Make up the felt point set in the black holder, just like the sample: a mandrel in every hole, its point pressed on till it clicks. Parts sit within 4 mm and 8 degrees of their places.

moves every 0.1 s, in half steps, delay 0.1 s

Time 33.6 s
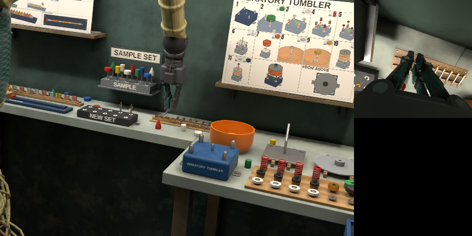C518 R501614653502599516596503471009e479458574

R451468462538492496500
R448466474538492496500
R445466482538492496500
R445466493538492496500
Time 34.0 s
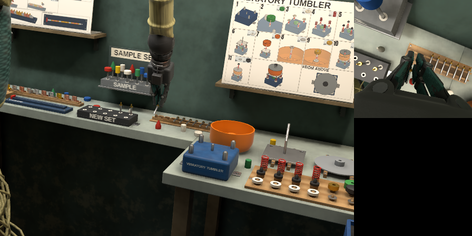C518 R490607645504590544597507478009e476448564

R442466501538492496500e490482486
R442466506538492496500e495490492
R442466509538492496500e506500487
R441466510540490497500e515512481
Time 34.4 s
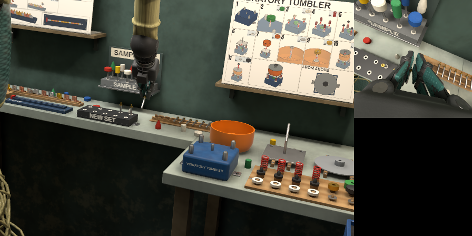C518 R478599645503574567599508486009e474445562

R441468507540490497500e525524476
R442470506539492494500e536534473
R445474505539492494500e545548474
R449486506539492494500
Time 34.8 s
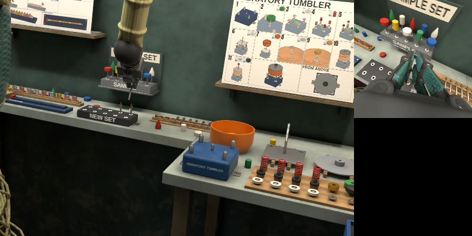C518 R465592647501552586600507494009e480450558

R456498503540492497500
R461514499540490497500
R464526496539490494500
R469534497538492496500
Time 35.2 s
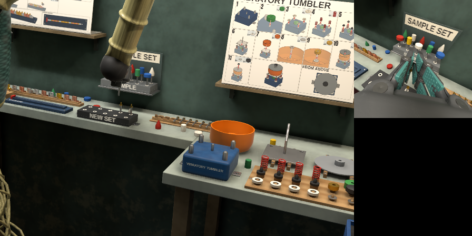C518 R456592647496525597600505502009e493471555

R472538496535492496500
R479536496527494496500
R486530496518496497500
R492524497510498499500
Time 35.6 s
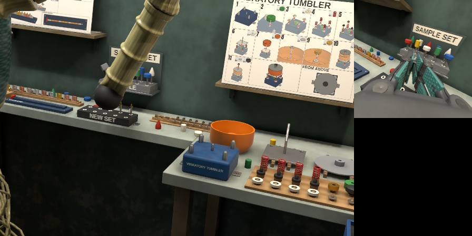C518 R451599646492503600600501508009e502493555

R496522500
R499514502
hold
hold
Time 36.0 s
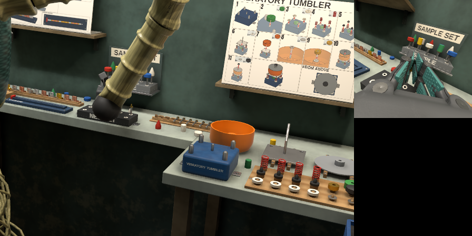C518 R450602645492500600600501508009e503497555

hold
hold
R500502500
R500506500
R498510499
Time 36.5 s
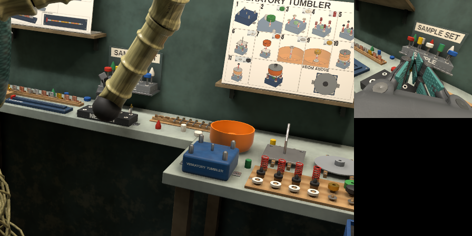C518 R450603645492500600600501508009e503497556

R498510499
R499510502
R499510502
R500510500
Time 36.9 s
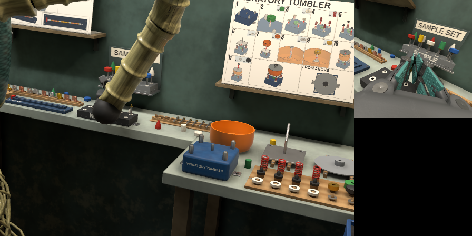C518 R450605645492500600600501508009e503500556

R500510500
R498510499
R498510499
R500510500
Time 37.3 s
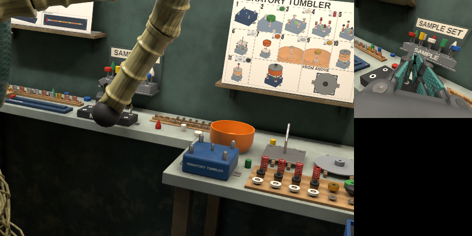C518 R450607645492500600600501508009e503502557

R500510500
R500510500
R499510502
R499508502
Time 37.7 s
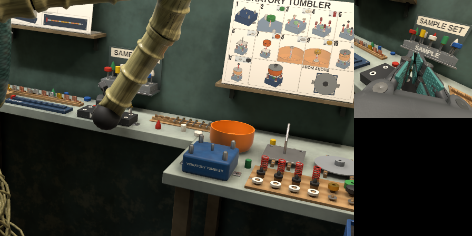C518 R450610645492500600600501508009e504504558

hold
hold
hold
R500500500501500498510
R500500500501500498504
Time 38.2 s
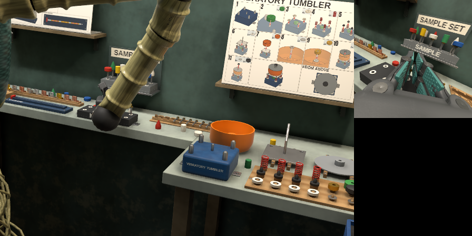C518 R450610645492500600600500508011e504505558

R500496493500500500500
R502488478
R505484470492500502500
R512488470482504503500
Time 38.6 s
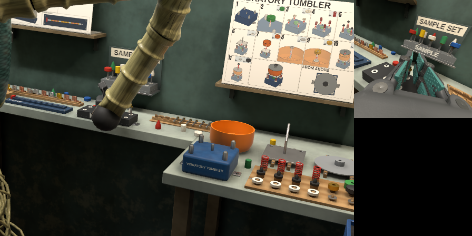C518 R451608641492502600600501508013e504501555

R516490475473506504500
R521490475466506505500
R523490475462506504500
R525492476462508504500
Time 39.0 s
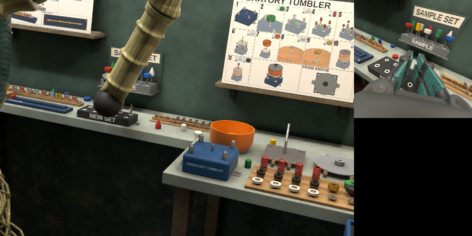C518 R455607635496525597600505503013e499482553

R529492480462508504500
R532496487462508504500
R540498497462508504500
R546502506461508506500
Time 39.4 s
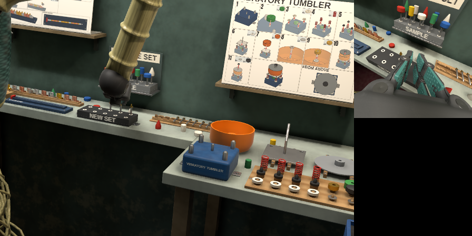C518 R462606632500550586600508495013e488462557

R551506516461508506500
R556508524459508505500
R560510529460508503500
R566512535462508504500
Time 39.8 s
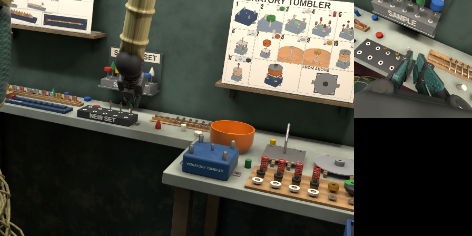C518 R474608637503573568599509487013e477450566

R567514536462508504500
R567514536462508504500
R566512535462508504500
R567512536462508504500
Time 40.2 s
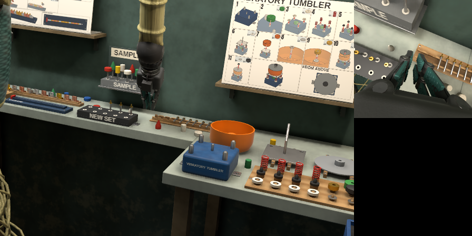C518 R489611645503589545597507479013e477451567

R567514536462508504500
R566514535462508504500
R565512536462508504500
R561512534464506505500
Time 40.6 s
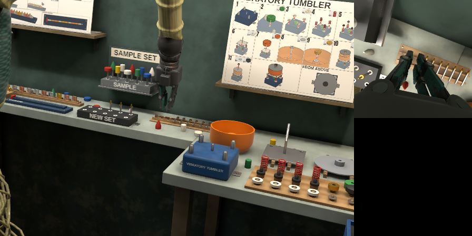C518 R503613653502598518596504471013e483461572

R551512528469506504500
R537514521478504500500
R523514512487502499500
R510516506e505522515
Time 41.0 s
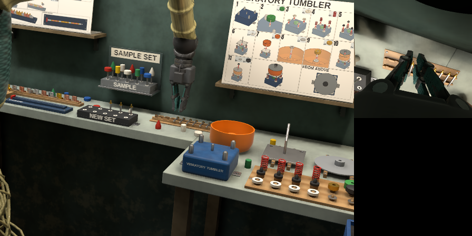C518 R512616657500600501595501468013e484470581

R504514500498502499500
hold
R500502500500500500500
hold
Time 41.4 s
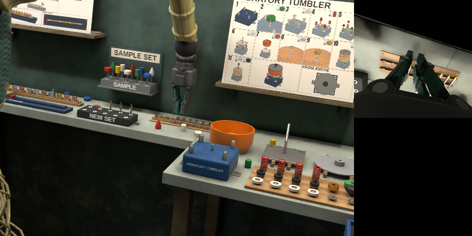C518 R513618657500600500594500467013e485472581

hold
hold
R497508501
R497518501
